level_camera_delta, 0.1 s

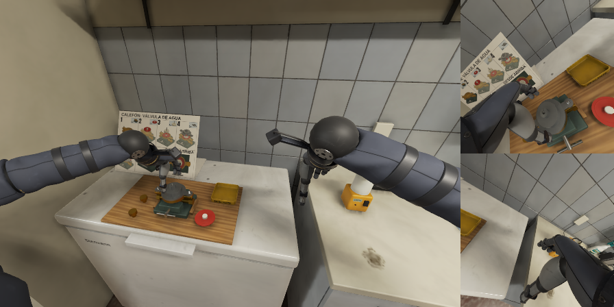R 202 332 379, 0 100 0, 40 0 92, 96, tips 15 -12 123, 21 106 124, 4 106 125, -13 107 122, -28 104 102. L -209 413 504, 0 100 0, -19 0 -98, 84, tips 15 3 124, 24 -96 125, 6 -96 125, -10 -40 66, -22 -40 59. Base. Camera 553, 0 52 86, 100 0 0

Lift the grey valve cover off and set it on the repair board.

R500500500 L500511501500500500491t500495500i500505500m500505500r500500500l500500500 B500500500
